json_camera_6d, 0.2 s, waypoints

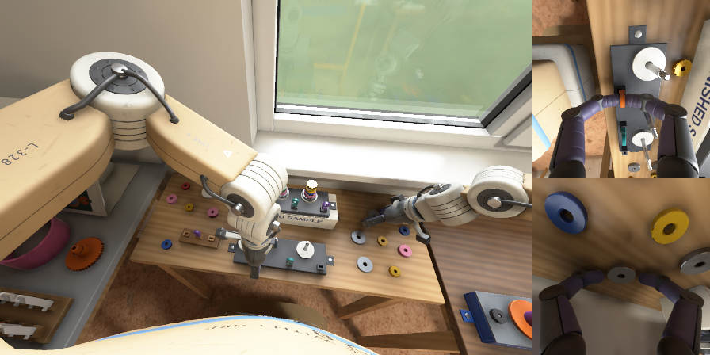R 323 116 645, -18 27 94, -89 36 -28, 46, tips 0 -31 130, 0 31 130. L -19 202 537, 0 60 80, 13 -80 59, 3, tips 0 11 131, 0 -9 131. Base. Camera 584, 0 -61 -79
{"right": {"position": [0.323, 0.116, 0.645], "rotation": [0.420, 0.890, -0.177, -0.889, 0.364, -0.277], "gripper": 0.046, "thumb": [0.000, -0.031, 0.130], "index": [0.000, 0.031, 0.130]}, "left": {"position": [-0.019, 0.202, 0.537], "rotation": [-0.991, -0.106, 0.082, 0.134, -0.795, 0.591], "gripper": 0.003, "thumb": [0.000, 0.011, 0.131], "index": [0.000, -0.009, 0.131]}, "base": [0.000, 0.000, 0.000]}

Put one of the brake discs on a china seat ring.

{"right": {"position": [0.323, 0.116, 0.646], "rotation": [0.420, 0.890, -0.177, -0.889, 0.364, -0.277], "gripper": 0.041, "thumb": [0.000, -0.028, 0.130], "index": [0.000, 0.026, 0.130]}, "left": {"position": [-0.020, 0.202, 0.538], "rotation": [-0.991, -0.108, 0.080, 0.134, -0.795, 0.592], "gripper": 0.000, "thumb": [0.000, 0.001, 0.124], "index": [0.000, 0.008, 0.120]}, "base": [0.000, 0.000, 0.000]}
